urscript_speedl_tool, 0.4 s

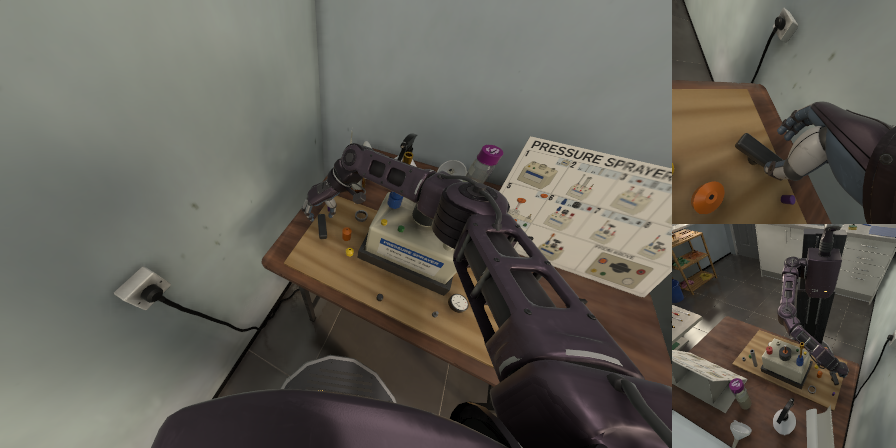R -43 512 409, 0 100 0, -100 0 -10, 40, tips 13 13 105, 20 66 105, 5 65 106, -8 34 56, -18 33 50. Base. Camera 601, 0 80 60, 100 0 0

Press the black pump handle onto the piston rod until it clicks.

speedl(in_tool([0.001, 0.000, 0.017, -0.01, 0.01, -0.01]), a=5)
rq_move(126)
set_thumb([0.000, 0.000, 0.000])
set_index([0.000, 0.000, 0.000])
set_middle([0.000, 0.000, 0.000])
set_ring([0.000, 0.000, 0.000])
set_little([0.000, 0.000, 0.000])
set_base([0.000, 0.000, 0.000])
